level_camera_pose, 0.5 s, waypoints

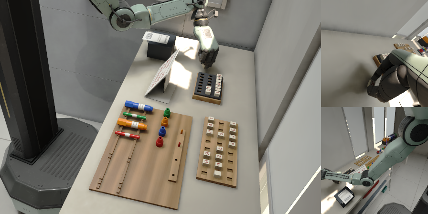R 288 774 1178, 0 100 0, 41 0 -91, 4, tips 19 40 148, 21 74 150, 9 52 80, -13 49 72. Base. Camera 805, 8 67 74, 99 -11 0
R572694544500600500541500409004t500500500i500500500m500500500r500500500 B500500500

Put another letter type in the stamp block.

R572682540500600500549500413000t501513496i502487496m500501496r500502496
